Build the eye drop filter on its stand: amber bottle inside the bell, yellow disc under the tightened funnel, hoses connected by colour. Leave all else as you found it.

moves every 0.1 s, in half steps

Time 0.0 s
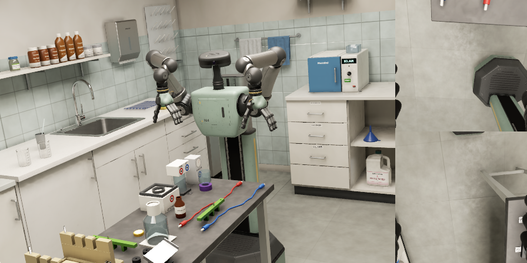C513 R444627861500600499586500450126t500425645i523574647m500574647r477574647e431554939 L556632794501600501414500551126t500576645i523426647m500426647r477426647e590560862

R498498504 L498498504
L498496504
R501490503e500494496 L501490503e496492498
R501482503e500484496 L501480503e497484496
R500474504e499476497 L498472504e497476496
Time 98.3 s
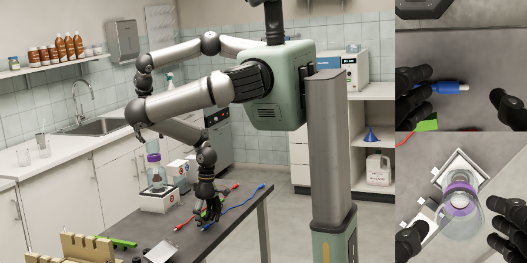C513 R439612733499600500404499471070t500454644i523538646m500542646r477539647e512526748 L489682663488599491443486419061t500540645i523462646m500461646r477462647e448571633

R542426514502512501500t500497500m500502500e537422516 L497524492
R567458526502516501500t500502500e550436549 L492512485e498514463
R589496532500518500500t500503500e556468578 L486502478e497516445
R596524535500518500500 L485500471e496506445
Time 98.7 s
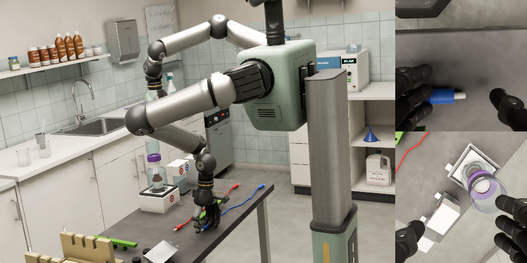C513 R452603738499600502402499482075t500452644i523544647m500545646r477544646e523513759 L487686659488599492442486419061t500540645i523462646m500461646r477462647e448574626

R594540535502516501500 L484498468e495494451
R592552531503516499500 L482498464e494482462
R586556528503516499500 L483496465e495478469
R584560528503518499500 L491488478
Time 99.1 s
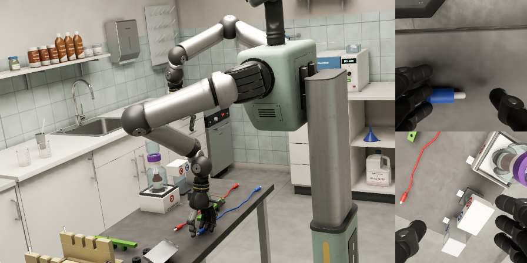C513 R471613745498600503400498495074t500453644i523544647m500544646r477544646e534516775 L483686652488599492442486419061t500540645i523462646m500461646r477462647e447571617

R583562527503518499500 L497476492
R582566528502518501500 L503452499
R578566527502516501500 L504434506500494500500
R578568527503516499500 L493442519503470499500
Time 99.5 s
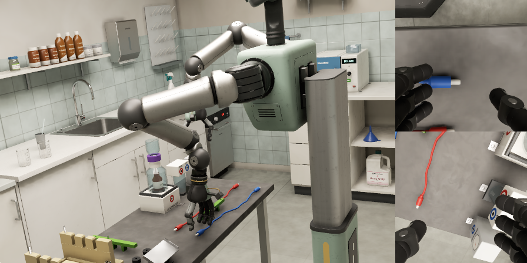C513 R488628751498600505400498508074t500453644i523544647m500544646r477544646e543524787 L483676651488599492444487418061t500540645i523462646m500461646r477462647e446565615

R576570526503516499500 L482462529507446499500e498470499
R573572524502518501500 L471478537509434500500
R571574523502518501500 L468486542509432500500
R571574523503516499500e537572534 L467490544509432500500
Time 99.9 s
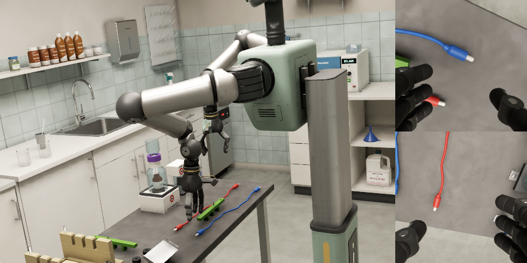C513 R502642756499600507402498519074t500453644i523544647m500544646r477544646e550534795 L478671658491599493479491403061t500540645i523462646m500461646r477462647e445561615

R569574522503516499500e542572533 L467492544509430500500
R559570520502516501500e537564525 L469492545508430502500
R548562515502514501500e532562517 L470492543509432504500
R533548509503510499500e519550511 L473494538506440505500
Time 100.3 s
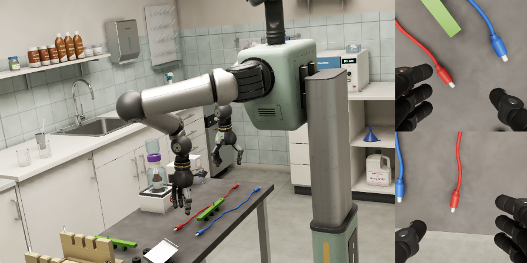C513 R517660762500600508405498532074t500453644i523544647m500544646r477544646e559549801 L470669670493600495538498407061t500540645i523462646m500461646r477462647e445561616

R518532504 L475492533505446504500
R506516501500502500500 L482494524505460504500
L489496513504474502500
L495496506
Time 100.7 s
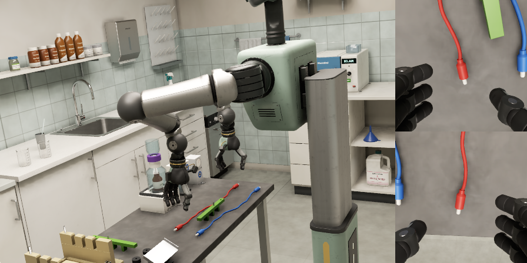C513 R519665763501600509406498535074t500453644i523544647m500544646r477544646e561553801 L466669675492600496563502422061t500540645i523462646m500461646r477462647e445562619

L500498500502496501500
hold
hold
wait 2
R499498497
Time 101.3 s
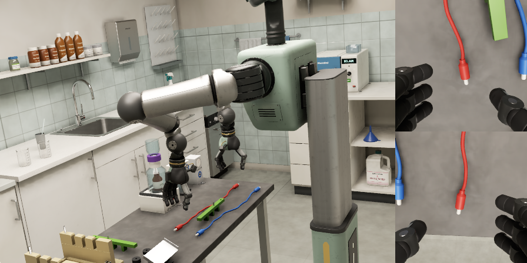C513 R519665763501600509406498535074t500453644i523544647m500544646r477544646e561553801 L465668676492600496566503425061t500540645i523462646m500461646r477462647e445562619

R497498496
L502498496
hold
L501500498
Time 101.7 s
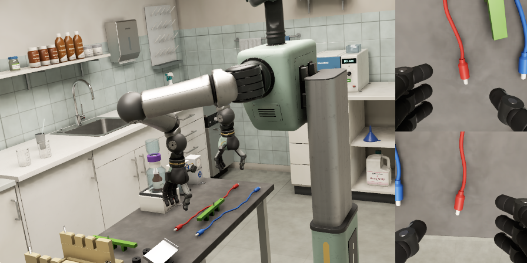C513 R518664762501600509406498535074t500453644i523544647m500544646r477544646e560553801 L465668675492600496566503425061t500540645i523462646m500461646r477462647e445562619

hold
Lt500502501i500497501m500499501r500497501
L501498498t500510503i500483502m500490502r500486501
Lt500521504i500463499m500477503r500459496
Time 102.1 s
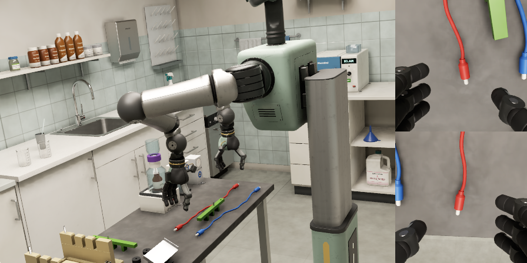C513 R518664762501600509406498535074t500453644i523544647m500544646r477544646e560553801 L465668676492600496566503425070t500545646i523453648m500457648r477454648e445562619

Lt500530500i500444485m500469500r500447488
Lt500527498i500457485m500474498r500456486
Li500470484r500473486
Lt500510497i500486490r500486490
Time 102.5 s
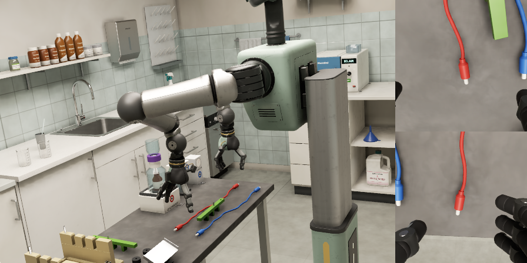C513 R518664762501600509406498535074t500453644i523544647m500544646r477544646e560553801 L465668676492600496566503425126t500572646i523402633m500428647r477404634e445562619

Lr500491493
Lt500503499r500495496
Rt500499501i500503500m500501501r500504501 Li500496497
Rt500492503i500513500m500508502r500514500 Li500496496m500499500
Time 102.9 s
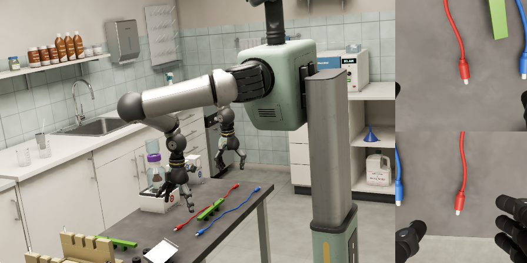C513 R518664762501600509406498535075t500453645i523545647m500545647r477545647e560553801 L465668676492600496566503425126t500576645i523399631m500427647r477397629e445562619

Rt500483503i500535497m500519502r500535497
Rt500475500i500545490m500525500r500548487 Li500499499
Rt500481499i500541486m500522498r500540486
Rt500487499i500524488r500526487
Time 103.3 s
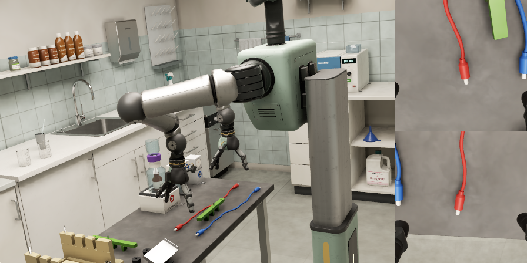C513 R518664762501600509406498535122t500431646i523592638m500571647r477592637e560553801 L465668676492600496566503425126t500576645i523397629m500426647r477397629e445562619

Rt500492499i500512491r500513491
Rt500495499i500508493r500507494
Rr500504496
R503504499502502501500t500502499m500496500 L503502499500498500500t500496500m500504500
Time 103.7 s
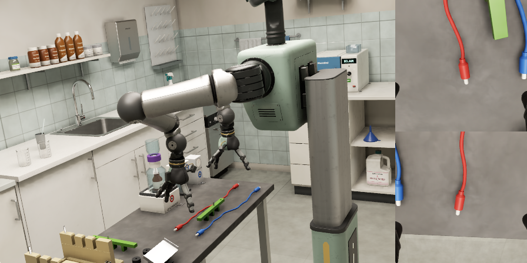C513 R518665762501600509406498535126t500425646i523601630m500574646r477601630e560553801 L465668676492600496566503425126t500576645i523397629m500426647r477397629e445562619

R503512499502506501500t500506499m500493500 L503508499500494500500t500493500m500507500
R502524501500514500500t500509499m500490500r500501500 L501520498500488500500t500490500m500510500
R501536503500520500500t500510499m500489500e501538498 L501530498500480500500t500489500m500510500
R499540502500522500500t500509500m500489500e504548497 L501534498500476500500t500490500m500511500
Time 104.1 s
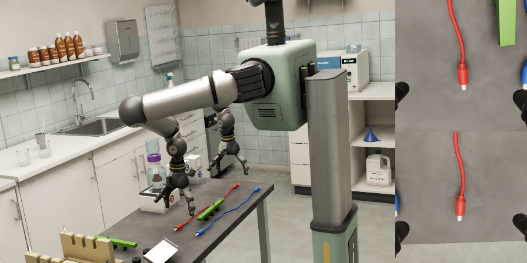C513 R518671763502600509411498545109t500435645i523602629m500562647r477603628e560558801 L465674675493600495574502433109t500565645i523397629m500438647r477397629e446565620

R502540501500520500500t500508500m500489500e500540496 L501534498499478502500t500492500m500510500
R502532501502516501500t500507500m500489500e494524495 L501526498499482502500t500494500m500510500
R503522499501512503500t500506500m500488500e494514495 L501518498500488500500t500494499m500510499
R501512498499508502500t500507499m500488497 L503510499500494500500t500494499m500510499
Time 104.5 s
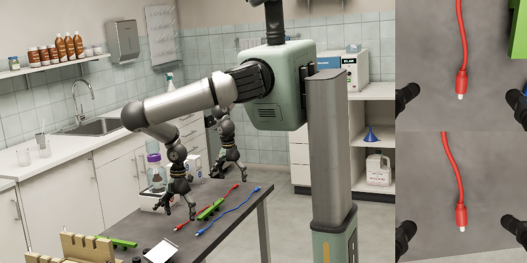C513 R518678763503600509417497555088t500443645i523602629m500548647r477603629e559564800 L465679675493600493582502442090t500557645i523397629m500450647r477397629e447570621

Rt500507500m500488493 Lt500493499m500511496
Rt500508500m500489489 Lt500492500m500511492
Rt500509500m500490487 L501498498t500491500m500511488
Rt500509496m500490490 Lt500491497m500511487
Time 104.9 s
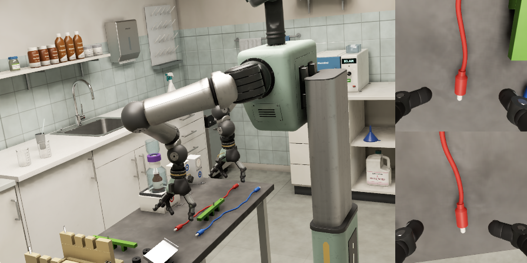C513 R518678763503600508417497556065t500451645i523602629m500533634r477603629e560564800 L465679675493600493582502442067t500549645i523397629m500464637r477397629e447570622

Rt500510493m500490494 Lt500491494m500510491
Rt500509490m500490498 Lt500491492m500510496
Rt500510487m500494499 Lt500491489m500509499
Rt500510489m500495500 Lt500491488m500505499
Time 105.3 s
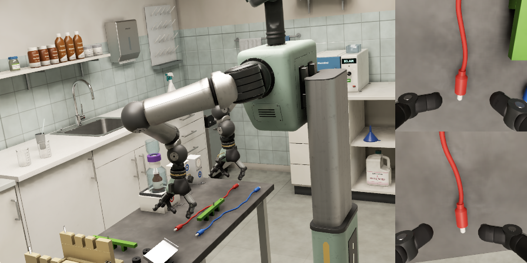C513 R518678763503600508417497556044t500462636i523602629m500524631r477603629e560564800 L465679675493600493582502442047t500539638i523397629m500474631r477397629e447570622

Rt500509493 Lt500490491m500504499
Rt500508497 Lt500492495m500502500
Rt500507500 Lt500493499
Rt500506501 Lt500494500
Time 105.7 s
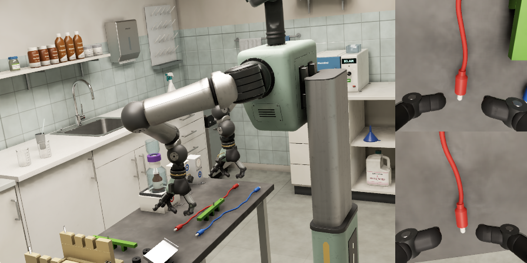C513 R518678763503600508417497556031t500473629i523602629m500522631r477603629e560564800 L465679675493600493582502442032t500528628i523397629m500478631r477397629e447570622

R503500499t500504500m500498499 L501502498m500501500
R502510501t500501500m500500499 L501518498t500495500i500502502m500505498r500501501
R503522504m500499500 L501536498503498499500t500500501i500500499m500501500r500501500e505518507
R503536504t500503499i500498502m500494498r500498501 L502550501t500501500i500500499m500501500
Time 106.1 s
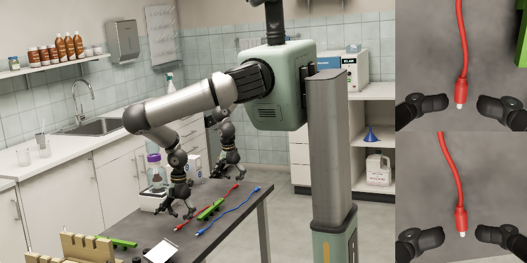C513 R518681764503600508417497556028t500475629i523602629m500521630r477603629e560566800 L465685676493600494582502443026t500524629i523399630m500480630r477399630e447572622

R503546504503498499500t500501500i500501500m500501501r500499500e497536492 L500554500t500499500i500499499m500498501r500499499
R502546501r500500499e503544493 L501546498r500496496
R503536499500500500500 L501530498r500496496
R503526499r500501499 L504514497
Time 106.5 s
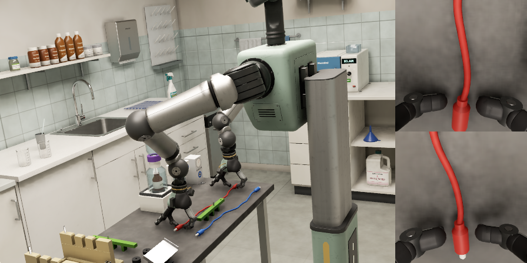C513 R519691765503600509417498556027t500476629i523603629m500521631r477602629e560574798 L465693676493600494582502443026t500523628i523397629m500479630r477400632e449578623

R501516498r500500501 Lr500496496
R501508498r500501500 Lt500500501r500496496
L501502498r500496496
R501502498 Lt500501502
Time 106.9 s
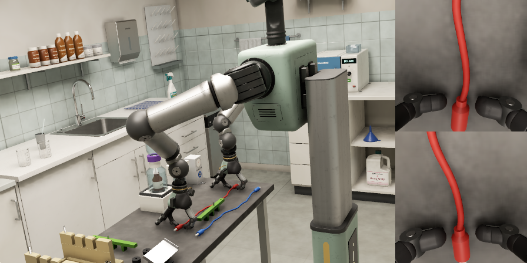C513 R519692764503600509417498555027t500477628i523603629m500521630r477602629e560575797 L465693676493600494582502443026t500523628i523397629m500479630r477401632e449578623

hold
Rt500501500m500498500 Lt500499501m500501500r500497497
Rt500505500m500495500 Lt500496501m500505500
hold
Rt500504501m500495501
Rt500503501m500496501 Lt500497501m500505500
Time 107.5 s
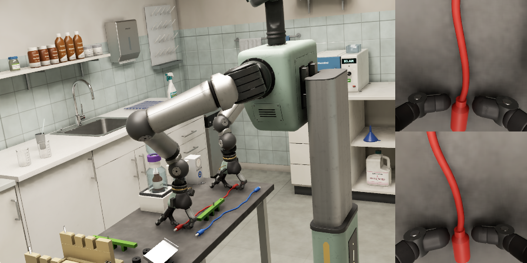C513 R518692764503600509417498555019t500480628i523603629m500517630r477602630e559575797 L465694676493600494582502443018t500519628i523397629m500483630r477401633e449578623

Rm500496501
Rt500503500m500495500 Lt500498501m500505501
Rt500503500m500495500 Lt500497501m500505501
Rt500499500m500499500 Lm500505500
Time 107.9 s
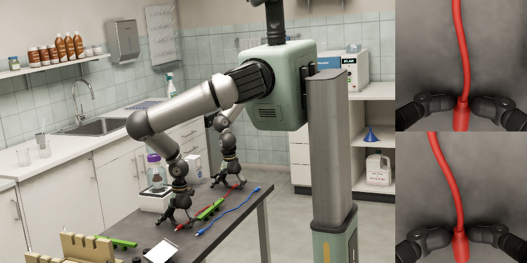C513 R518692764503600509417498555013t500482628i523603629m500513630r477602630e559575797 L465693676493600494582502443012t500517628i523397629m500488631r477401633e449578623

Rt500507496i500497502m500487492r500499501 L501502498t500501500m500501499
Rt500516490i500494505m500475481r500496503 Lt500493496i500503503m500513492r500498498
R503500499t500522484i500494505m500468471r500493506 Lt500485490i500506505m500524481r500501500
Rt500519488i500494505m500474480r500493506 Lt500479485i500506505m500530472r500504503
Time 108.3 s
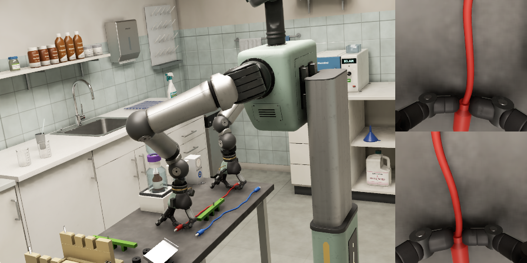C513 R518693764503600509417497556004t500486626i523601630m500507627r477598633e560575797 L465694676493600494582502443004t500515627i523399631m500493628r477403634e449578624

Rt500515492i500494505m500478485r500494505 Lt500480487i500506505m500529476r500505504
Rt500517490i500494505m500475482r500493505 Lt500483491i500506505m500525482r500506504
Rt500520487i500494505m500471477r500493505 Lt500483490i500506505m500527480r500505504
Rt500522485i500494505m500469474 Lt500480487i500506505m500530475
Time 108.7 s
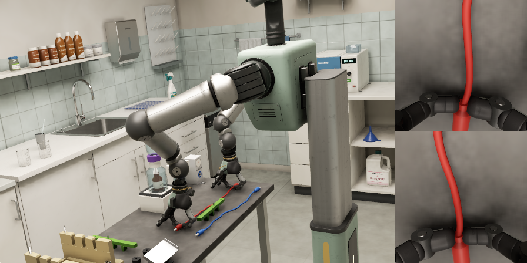C513 R518692764502600509417497556003t500487627i523599632m500507628r477594636e560575798 L465694676492600495582504443003t500513627i523402633m500493629r477407637e449578623

Ri500494505r500494504 Lt500478485i500507505m500532472
Ri500494505 Li500508506
Rm500468473r500494504 Li500508506r500503502
R505500498i500492506r500494504 L504500495i500506505
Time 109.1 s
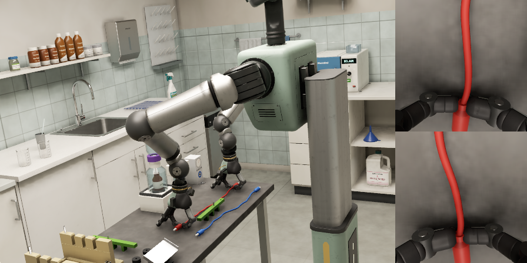C513 R518692765502600510417496556003t500488627i523598633m500508628r477593637e560575798 L465693676492600495582504443002t500512627i523404635m500492629r477408638e449578623

R505492498i500491506r500494504 L504486495499502497500i500508505m500533471r500503502
R504480497499498497500 L503472493497504496500
R503468495499492497500 L502454496499514497500
R497458492498488499500t500519487i500493504m500471477r500496502 L503442499499526497500t500481488i500499500m500530476r500499500
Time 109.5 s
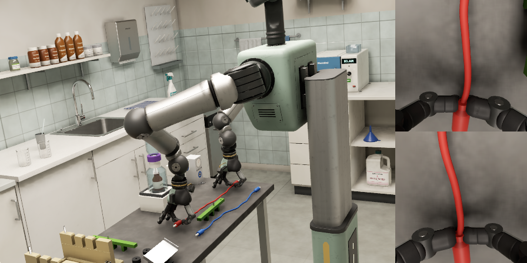C513 R518688764503600509415497553003t500487627i523589639m500508628r477587641e560573798 L465688676493600495579503439002t500512627i523415643m500492629r477413641e448575622

R494446490498482499500t500516490i500493504m500474482r500494503 L502434501500532500500t500484490i500499499m500526481r500501501e488450497
R494438488498476499500t500513493i500493504m500479487r500494503 L503432504500534500500t500487493i500499500m500522486r500502501
R492434489498474499500t500511494i500493504m500483490r500494503e493458505 L505430507499534497500t500489494m500518489
R494436490498474499500i500494503 L506432510499534497500i500502501r500501500
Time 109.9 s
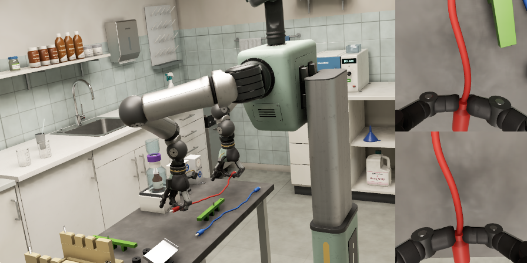C513 R517678762501600509409498541004t500487628i523583643m500508629r477582644e561565800 L465675677493600497564503423003t500513628i523415642m500492630r477414642e446564621

R494434490498472499500 L506432516500536500500
R495434493500474500500 L507436521500536500500i500501500r500501500
R495434497500474500500 L511444532500534500500i500501500r500503501
R496436500499474497500 L515454543499534497500
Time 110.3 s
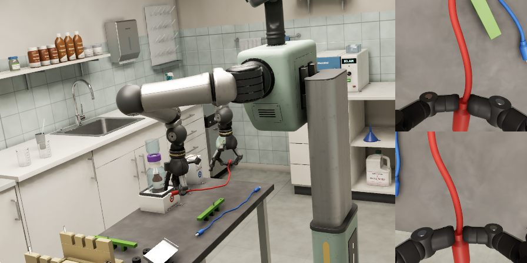C513 R515662761500600508402498519004t500486629i523578645m500508630r477579645e562557801 L467660682493600500539502408004t500514629i523417643m500492630r477416643e445556623

R495436506498474499500e505450503 L516474554499534497500i500503501r500504502e505478554
R495438511498474499500e504440500 L517498561500534500500i500503501r500504502
R495438520498474499500e516444503 L515516561500536500500i500504502r500504502
R497444530500474500500 L513530555501536498500
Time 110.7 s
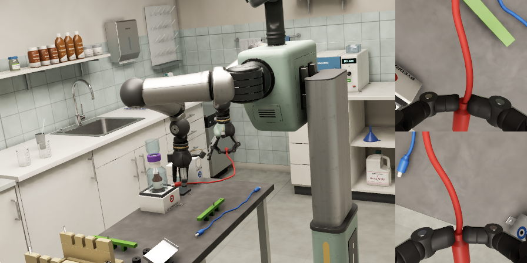C513 R514648764499600507400499499004t500486629i523578645m500508630r477579645e565546802 L470658695494600500513501401004t500514629i523420644m500492630r477421645e447553635

R496458540500474500500t500513492m500481487r500500499 L510538554500534500500
R498478550499474497500i500499500m500481488 L509544546500534500500t500487492m500520486
R494498557499474497500t500514491m500479486 L505548545500534500500t500485490i500501500m500523483
R493516556500474500500t500513492m500481487r500499500 L502552541500534500500t500485491r500501500
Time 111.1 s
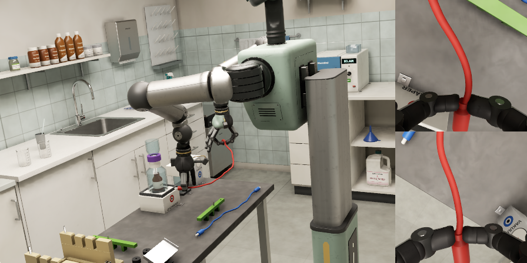C513 R513643775498600506402500479004t500486628i523577646m500508630r477578645e572543804 L471668706495600501486501401003t500513628i523422645m500492630r477422645e450559646

R490530548500474500500m500481488r500498501 L499554539500534500500t500487493i500502500m500520487r500502500
R488536539500476500500t500512493m500482489r500499501 L497554534501534498500t500485491i500501500m500523483r500501500
R488534525500480500500 L494548526501532498500t500487492m500520486
R488528516500484500500 L489542517500528500500t500485490m500523483
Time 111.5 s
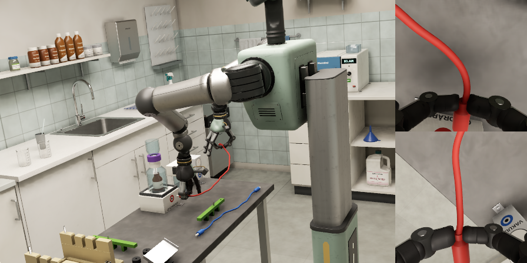C513 R510650784498600505407500462004t500486629i523577645m500508630r477577645e573546804 L471680714497600502462500408003t500513628i523424645m500492630r477424645e455566654

R491522509500488500500 L490532511502520501500t500485491
R494514504502492501500 L493520505502512501500t500489493i500501501m500519488r500501501
L496508500i500500501
L501500498500502500500i500499500r500499500
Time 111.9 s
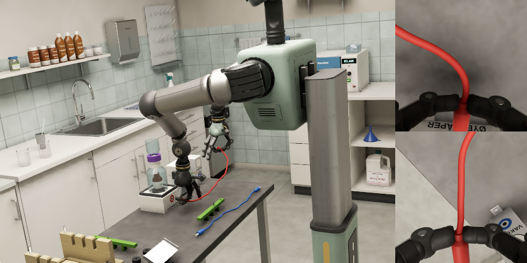C513 R509654786498600506410500456004t500486629i523577645m500508630r477577645e572548804 L469685717497600502452501412003t500513629i523424646m500492630r477424646e456568657

R502498496500500500500 L502498496e503496508
hold
hold
L493496505503500504500
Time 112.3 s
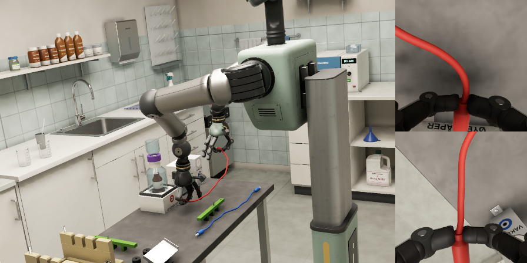C513 R509654786498600505410500456004t500486629i523577645m500508630r477577645e572548804 L469685717497600502452500412003t500513629i523423645m500492630r477423646e457568657

L486494511505500509500
L483496512505500509500
L482496509504500506500
L484498506
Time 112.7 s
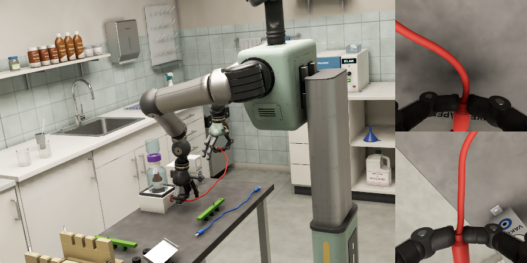C513 R509654786498600505410500456004t500486629i523577645m500508630r477577645e572548804 L465685719491600505452500412003t500513629i523423645m500492630r477423646e457567658

L488498503
L490498502
L489498504
L489498504t500487492m500520486
